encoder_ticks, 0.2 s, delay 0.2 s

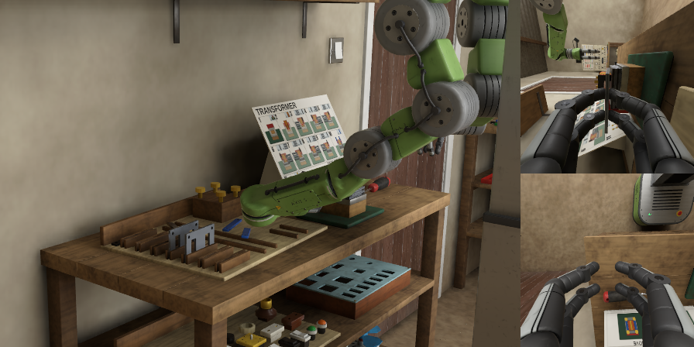R joints 51 -18 72 63 72 -161 -69, 329 -503 136, 0 0 -100, 0 100 0, 22, tips 19 -19 147, 18 19 146, -18 19 147, -18 -19 146. L joints 4 -27 69 25 124 -114 -76, 408 -31 92, -1 -100 -4, -1 4 -100, 0, tips 19 6 145, 18 -8 146, -18 -7 145, -18 7 146. Torso joints 773. Base. Camera -518 1488 536, 58 -79 -22, -80 -59 2
2629,1840,2870,2770,2862,217,1259,22,19,-19,147,18,19,146,-18,19,147,-18,-19,146,2094,1742,2831,2329,3454,753,1185,0,19,6,145,18,-8,146,-18,-7,145,-18,7,146,773,0,0,2048

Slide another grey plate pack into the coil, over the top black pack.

2629,1840,2870,2770,2862,217,1259,22,19,-19,147,18,19,146,-18,19,146,-18,-20,146,2074,1749,2820,2332,3446,781,1166,0,19,-22,126,18,34,114,-18,33,114,-18,-34,114,773,0,0,2048
